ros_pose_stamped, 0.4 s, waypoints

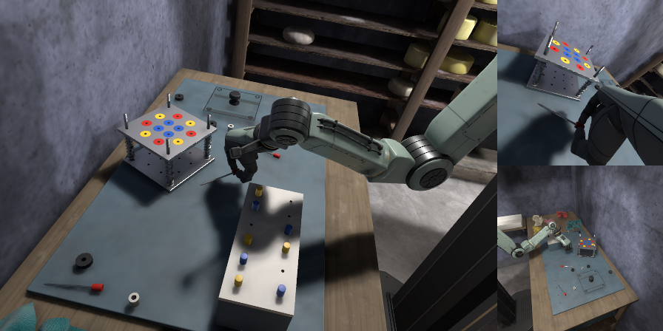R 612 66 940, 0 1 -100, 60 -80 0, 0, tips 22 41 129, 24 68 131, 8 53 78, -14 51 70. Base. Camera 547 664 1493, 5 -75 -66, -98 -17 12
pose: {position: {x: 0.6121, y: 0.0659, z: 0.9400}, orientation: {x: -0.949, y: -0.316, z: -0.002, w: 0.002}}
gripper: {position: 0.0001}
thumb: {thumb_x: 0.0218, thumb_y: 0.0414, thumb_z: 0.1287}
index: {index_x: 0.0244, index_y: 0.0682, index_z: 0.1308}
middle: {middle_x: 0.0080, middle_y: 0.0531, middle_z: 0.0776}
ring: {ring_x: -0.0140, ring_y: 0.0511, ring_z: 0.0695}
base: {forward: 0.0000, left: 0.0000, turn_left: 0.000}

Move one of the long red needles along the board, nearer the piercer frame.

pose: {position: {x: 0.5902, y: 0.0264, z: 0.9194}, orientation: {x: -0.985, y: -0.173, z: 0.001, w: -0.002}}
gripper: {position: 0.0000}
thumb: {thumb_x: 0.0231, thumb_y: 0.0444, thumb_z: 0.1273}
index: {index_x: 0.0254, index_y: 0.0651, index_z: 0.1294}
middle: {middle_x: 0.0080, middle_y: 0.0531, middle_z: 0.0775}
ring: {ring_x: -0.0140, ring_y: 0.0512, ring_z: 0.0695}
